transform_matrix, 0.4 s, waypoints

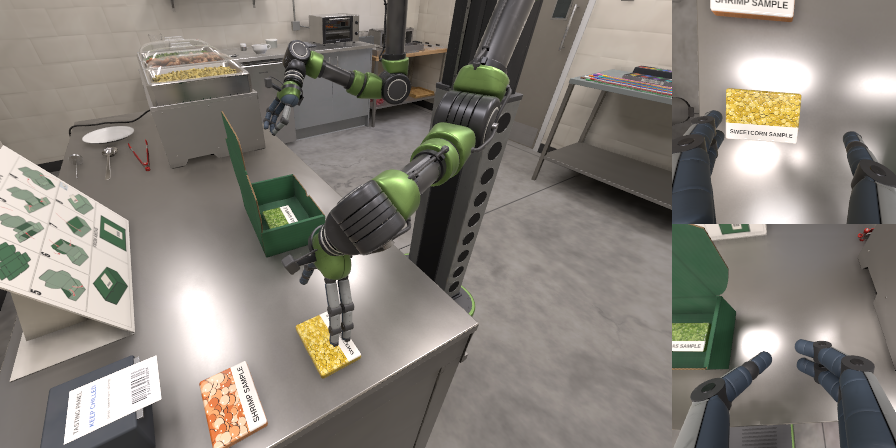R 496 -250 171, 59 0 -81, 0 -100 0, 25, tips 0 -22 145, 12 20 146, -12 21 147. L 651 378 73, 20 1 -98, -2 -100 -2, 126, tips 0 75 145, 12 -74 147, -12 -74 147. Base. Camera 808 723 537, -39 -70 -60, -87 49 -1
right matrix: 0.809 0.000 0.588 0.496 0.000 -1.000 0.000 -0.250 0.588 0.000 -0.809 0.171; gripper: 0.025; thumb: 0.000 -0.022 0.145; index: 0.012 0.020 0.146; middle: -0.012 0.021 0.147
left matrix: 0.979 -0.021 0.202 0.651 -0.024 -1.000 0.011 0.378 0.202 -0.015 -0.979 0.073; gripper: 0.126; thumb: 0.000 0.075 0.145; index: 0.012 -0.074 0.147; middle: -0.012 -0.074 0.147
base: 0.000 0.000 0.000

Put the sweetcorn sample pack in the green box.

right matrix: 0.804 -0.001 0.595 0.496 0.002 -1.000 -0.003 -0.250 0.595 0.004 -0.804 0.171; gripper: 0.026; thumb: 0.000 -0.021 0.146; middle: -0.012 0.022 0.147
left matrix: 0.978 -0.012 0.208 0.656 -0.016 -1.000 0.018 0.410 0.208 -0.021 -0.978 0.065; thumb: 0.000 0.076 0.145
